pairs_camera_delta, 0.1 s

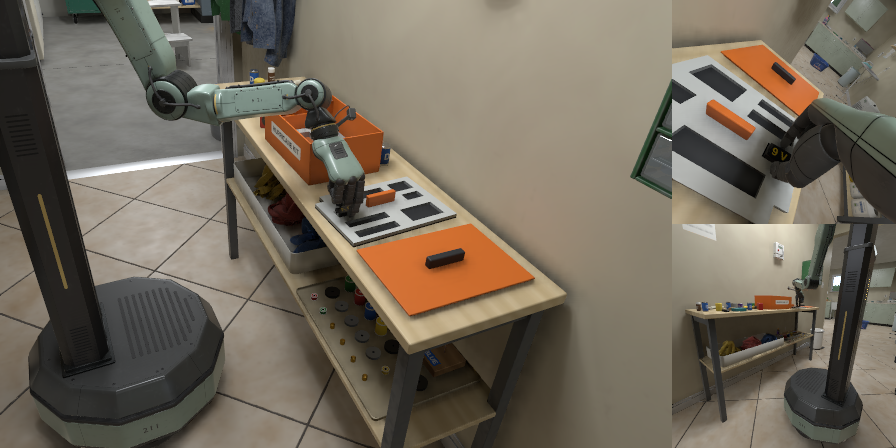R 22 -44 1231, -3 82 57, 51 50 -70, 17, tips 20 32 149, 20 82 150, 8 53 77, -14 51 69. Base. Camera 1471, 6 -83 -55

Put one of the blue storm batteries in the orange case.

position x=+0 y=+0 z=+0 grip=+1 thumb thumb_x=+0 thumb_y=-2 thumb_z=+0 index index_x=-1 index_y=+1 index_z=+0 middle middle_x=+0 middle_y=-2 middle_z=+9 ring ring_x=+0 ring_y=-3 ring_z=+8
